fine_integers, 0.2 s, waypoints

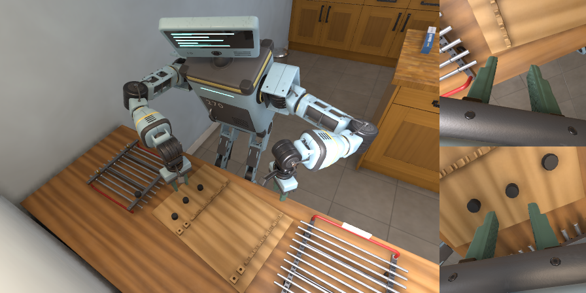R 522 32 945, 0 0 -100, 93 -36 0, 38. L 396 399 985, -1 -1 -100, -66 -75 1, 38. Base. Camera 910 525 1754, -57 -41 -71, -52 85 -8
52188,3204,94541,25883,17769,12,3789,39551,39871,98456,29364,-10974,-51,3800,0,0,0

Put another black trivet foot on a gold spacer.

51950,3676,94557,25820,17853,57,3789,39559,39822,98476,29366,-10974,-50,3800,5,-18,-2
